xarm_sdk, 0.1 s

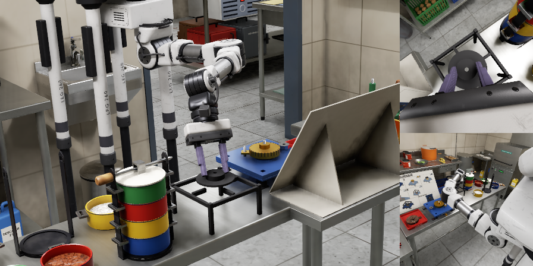R 865 -416 118, 44 -29 -85, -54 -84 1, 44. Camera 1888 -1534 760, -65 68 -34, 74 67 -5
arm.set_servo_cartesian([865.3, -415.6, 117.7, 179.2, -31.7, -32.5])
arm.set_gripper_position(341)

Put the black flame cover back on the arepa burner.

arm.set_servo_cartesian([858.9, -391.7, 141.7, 179.2, -31.7, -28.5])
arm.set_gripper_position(264)
